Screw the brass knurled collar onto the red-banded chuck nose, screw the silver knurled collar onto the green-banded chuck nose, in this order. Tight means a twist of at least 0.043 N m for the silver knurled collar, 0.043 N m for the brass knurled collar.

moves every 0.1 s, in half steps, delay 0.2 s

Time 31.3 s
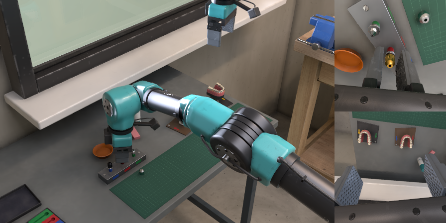C537 R541647536500600500453500412094 L466717484495600500543502410022

L500500500506396500500
L500500500506394500500
L500500500506394500500
L500498500506394500500
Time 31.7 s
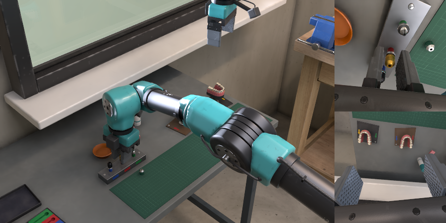C537 R541647536500600500453500412094 L466717484495600500591505458022

L500500500506396500500
L500500500506408500500
L500500500503448500500
L500500500500484500500
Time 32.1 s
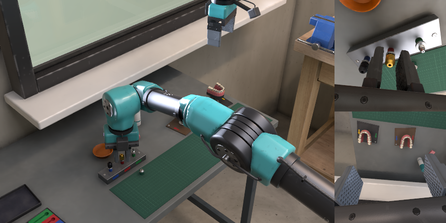C537 R541647536500600500453500412094 L466717484495600501593505536022

hold
L500500500500500500487
hold
hold
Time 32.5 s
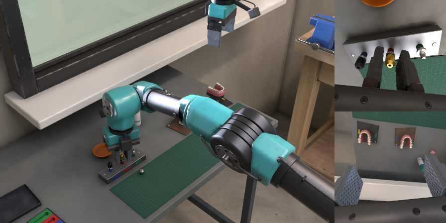C537 R541647536500600500453500412094 L466717484495600500592505539015

hold
hold
L500500500500500500495
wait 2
L500500500499544502500
L500500500496588502500
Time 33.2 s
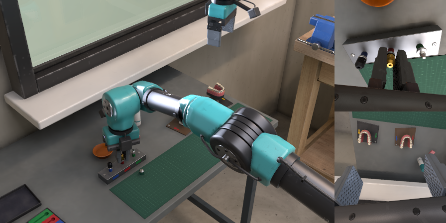C537 R541647536500600500453500412094 L466717484495600501593505536013

L500500500493606502500
L500500500493606502500
L500500500494604500500
L500500500494604500500
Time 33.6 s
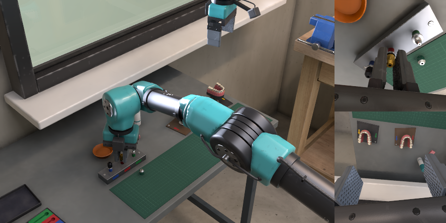C537 R541647536500600500453500412094 L466717484495600500594505467014

L500500500494604500500
L500500500494604500500
L500500500494604500500
L500500500494606500500
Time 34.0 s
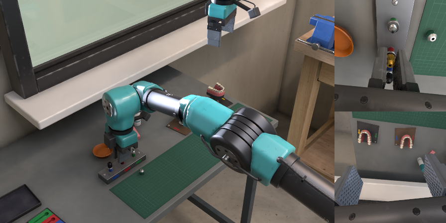C537 R541647536500600500453500412094 L466717484495600500534502406013

L500500500494604500500
L500500500494604500500
L500500500494604500500
L500500500493606502500
